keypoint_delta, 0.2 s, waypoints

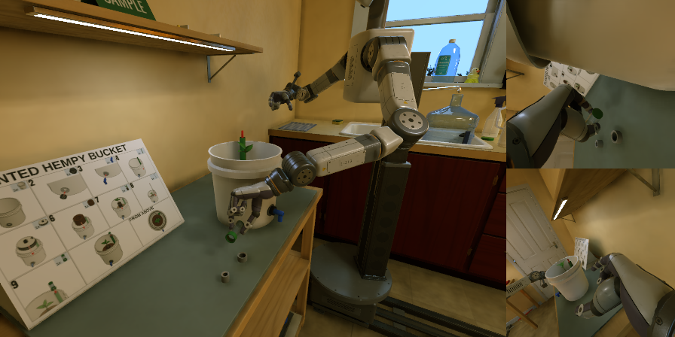R 125 114 1147, 8 46 -88, -97 -18 -19, 55, tips 15 -1 125, 15 94 125, 6 44 74, -10 40 66, -21 39 59. L -42 365 561, -34 86 -39, 92 21 -34, 10, tips 14 -27 124, 16 -59 126, 7 -44 64, -9 -41 57, -21 -41 52. Base. Camera 456, 0 34 94, 100 -1 0

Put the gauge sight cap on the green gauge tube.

R500500500i500499500m500500500r500500500l500500500 L517442488483507531501508521t501489497i502511496m500499499r499499499l500499499 B500500500
